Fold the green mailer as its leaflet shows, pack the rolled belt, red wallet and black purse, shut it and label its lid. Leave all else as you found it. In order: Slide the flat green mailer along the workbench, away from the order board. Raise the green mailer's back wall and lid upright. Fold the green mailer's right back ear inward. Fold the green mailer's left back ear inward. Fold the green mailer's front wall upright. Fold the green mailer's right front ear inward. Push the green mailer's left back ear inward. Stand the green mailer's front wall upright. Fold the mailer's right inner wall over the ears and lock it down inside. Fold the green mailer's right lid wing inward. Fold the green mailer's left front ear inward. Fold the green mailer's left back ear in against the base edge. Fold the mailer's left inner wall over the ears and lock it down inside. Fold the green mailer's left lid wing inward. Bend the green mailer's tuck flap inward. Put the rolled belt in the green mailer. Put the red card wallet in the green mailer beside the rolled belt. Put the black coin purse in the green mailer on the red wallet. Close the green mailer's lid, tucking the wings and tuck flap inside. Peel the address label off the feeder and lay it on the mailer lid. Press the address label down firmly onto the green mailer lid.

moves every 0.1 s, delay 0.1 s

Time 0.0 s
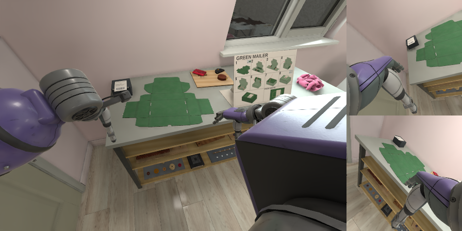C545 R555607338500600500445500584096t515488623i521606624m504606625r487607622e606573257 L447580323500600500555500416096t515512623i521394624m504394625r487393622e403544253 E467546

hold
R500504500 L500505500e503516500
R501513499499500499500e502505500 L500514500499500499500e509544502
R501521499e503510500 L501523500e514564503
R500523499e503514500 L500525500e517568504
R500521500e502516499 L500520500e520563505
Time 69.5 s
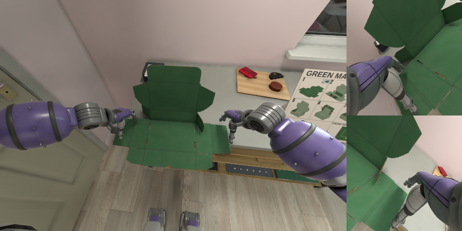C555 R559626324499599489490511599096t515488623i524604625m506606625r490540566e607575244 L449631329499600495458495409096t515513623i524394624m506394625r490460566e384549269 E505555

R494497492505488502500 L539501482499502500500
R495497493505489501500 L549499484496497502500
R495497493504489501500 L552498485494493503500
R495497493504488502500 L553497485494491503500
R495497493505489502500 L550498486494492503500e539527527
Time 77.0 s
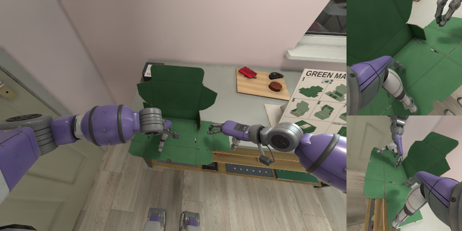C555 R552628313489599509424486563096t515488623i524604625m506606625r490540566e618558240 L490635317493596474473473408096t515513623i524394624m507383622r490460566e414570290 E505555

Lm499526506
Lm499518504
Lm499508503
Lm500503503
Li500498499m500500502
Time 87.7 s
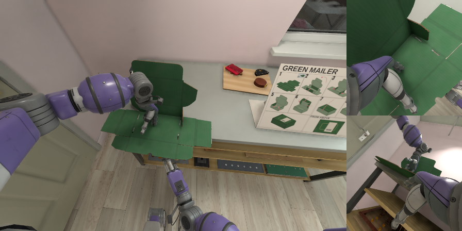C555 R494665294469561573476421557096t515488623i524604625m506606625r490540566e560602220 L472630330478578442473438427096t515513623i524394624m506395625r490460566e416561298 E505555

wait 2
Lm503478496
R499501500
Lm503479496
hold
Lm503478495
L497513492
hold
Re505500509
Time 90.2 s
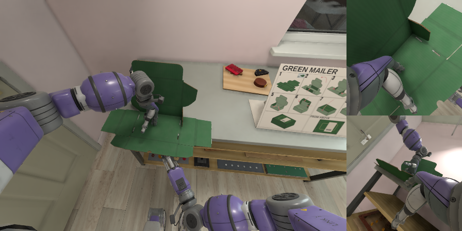C555 R495655294466564568471423557096t515488623i524604625m507603626r490540566e576595250 L472630331477578441473437427096t515513623i524398626m507398626r490460566e417561299 E505555

R504470508495494497500m499504499e530482512 Li500494498m503474494
R504472510494494497500m499505498 Li500492497
R504475512494494497500m499506498 Li500492497m502473493
R504480514493496496500m499507498 Li500492497
R504483515492498495500m499508498 L498513496i500491497m502473493
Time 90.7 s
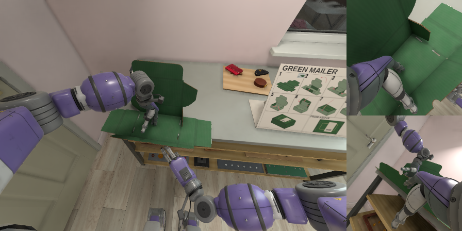C555 R497642298464574557460433562096t515488623i524604625m507602626r490540566e590586256 L472630331477578441473437427096t515513623i524398625m507397625r490460566e417561299 E505555

R503486514492499495500m499509498 Li500491496m502472492
R503488515491500495500 Li500490496
R503490517491500495500m498508498
R503492519492500495500 Li501490496m502471491
R503496522495500497500m498508498 L497514494498500501500
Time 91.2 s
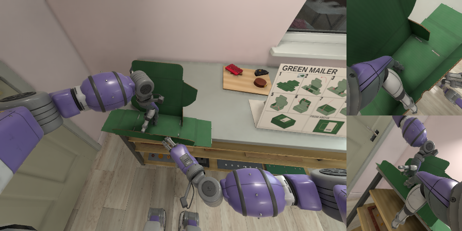C555 R499636303471585544453448571096t515488623i524604625m507605625r490540566e594580262 L472630332478578441473437427096t515513623i523396625m506397626r490460566e417561299 E505555

R503499523m498508498 L496515493502500499500i501489496
R502501517499501500500 L496516491503501498500e490503492
Rm498509499 L496517491503501498500e490503492
L496517491504500498500i501496498m503475493
R500501502 L496516491503500498500i500498499
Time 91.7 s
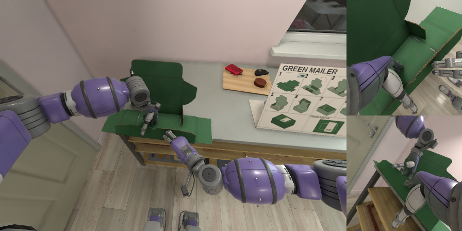C555 R499636308472586542452450572096t515488623i524604625m506607625r490540566e594578265 L472632330482587454469451418096t515513623i524387621m506393624r490460566e410561294 E505555

R499501494501501500500e499502498 L496516492502500498500i500502501m503476494
R498503486503501501500e498506493 L497515493500500499500i500506503
R497506483505501503500m499503499 Li500507503m502477494
R499508482504500503500 Lm502478495
R507506482500498500500m499500500 Lm502479495
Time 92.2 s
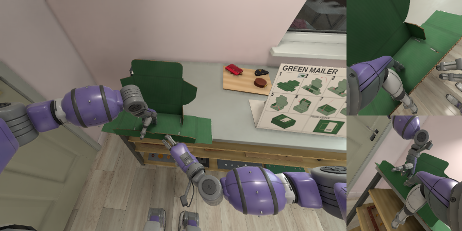C555 R499637301470583547454444569096t515488623i524604625m505612624r490540566e594581260 L471633329485591462468459414096t516514623i524393624m507392624r490460566e406561291 E505555

R517504484494497496500m501495501 Lt499498500
R527500491489496492500m501494501 Lt499498501m502480496
R532497495486494489500 Lm502481496
R534496496485494489500 Lt499496502m502482497
R534496497485494489500 L498513497
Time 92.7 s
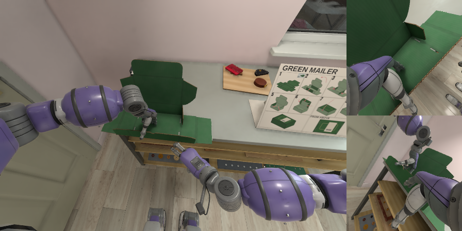C555 R513637294479594529442465573096t515488623i524604625m506607625r490540566e606568260 L471633329485591462468459414096t515514622i524394624m506392624r490460566e406561291 E505555

R533496497485494489500 Lt500496501m502483497
R529496497486494490500e511457523 Lm502483497
R522497497489496492500e498453540 Lm501483498
R518499500492498493500e490455544
R511500502495499495500e491472528 Lm501484498
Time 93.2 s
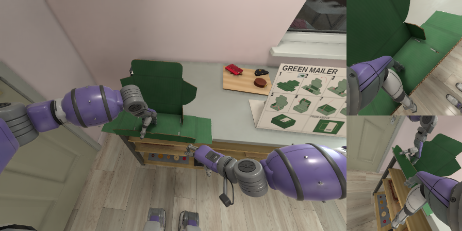C555 R527635291493600507432490573096t515488623i524604625m506607625r490540566e609547274 L471633329485592463468460414096t515511623i524394624m506393625r490460566e406561291 E505555

R505501502e496490511
Re498498504
Lt499499500
hold
hold
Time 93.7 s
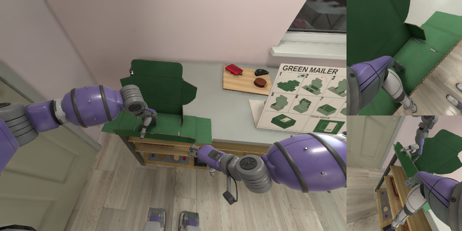C555 R529635291495600505432493573096t515488623i524604625m506607625r490540566e608544276 L471633329485592463468460414096t515512623i524394624m506394625r490460566e406561291 E505555

hold
R499501502
hold
Lm502484498
Lt500498500
Lt500496500
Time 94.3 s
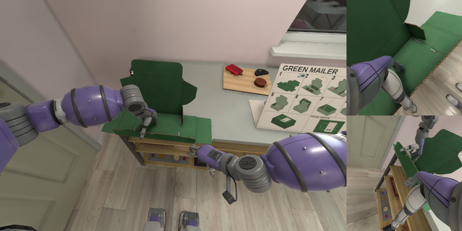C555 R528635291495600505432493573096t515488623i524604625m506607625r490540566e608544276 L471633329485592463468460414096t515512623i524394624m506394625r490460566e406561291 E505555

hold
hold
Lm502483497
Lt499499501
hold
hold
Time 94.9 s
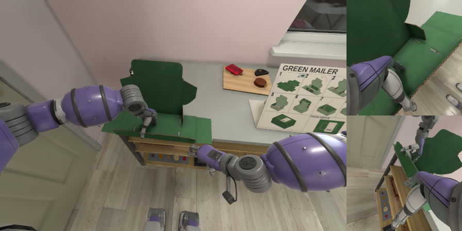C555 R528635291495600505432493573096t515488623i524604625m506607625r490540566e608544277 L471633329485592463468460414096t515511623i524394624m506393625r490460566e406561291 E505555

hold
hold
hold
hold
hold
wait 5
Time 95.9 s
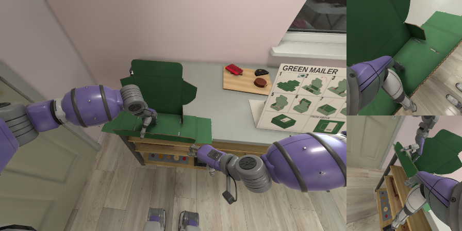C555 R528635291495600505432493573096t515488623i524604625m506607625r490540566e608544277 L471633329485592463468460414096t515510623i524394624m506393625r490460566e406561291 E505555

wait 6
Lm501484497
hold
hold
hold
hold
R499500502500500501500
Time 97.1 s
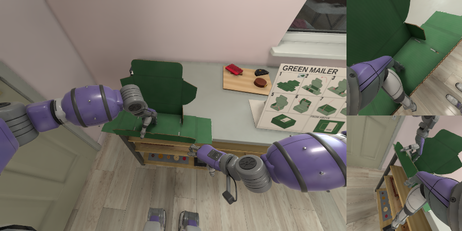C555 R528635291495600505432493573096t515488623i524604625m506607625r490540566e608544277 L471633329485591462468460414096t515509623i524394624m506393625r490460566e406561291 E505555

R495499502500499503500
R489496502500499505500 Lt500498500
R482492501501499509500
R475488501501498513500
R471485500502496516500e500509495
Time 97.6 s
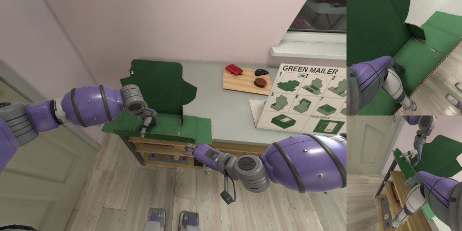C555 R520631291482598506432483571096t515488623i524604625m506607625r490540566e609546275 L471633329485591462468460414096t516509623i524394624m506393625r490460566e406561291 E505555

R466481498502495518500
R464477496501494519500
R464474493500492521500
R466472490500491521500e501517487
R469472487500490520500e501517487
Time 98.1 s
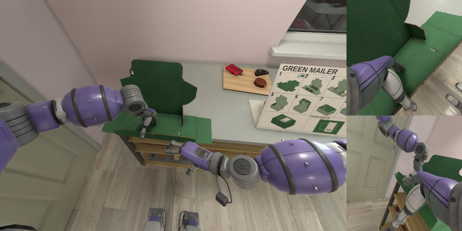C555 R501618288448586504434457562096t515488623i524604625m506607625r490540566e608554271 L471633329485592463468460414096t516509623i524394624m506393625r490460566e406561291 E505555

R474475485500488517500e501518485
R480479483500487514500e502519482
R486484483500487510500
R492492484500488505500 Lm502484497
R497500487500490500500e501515480
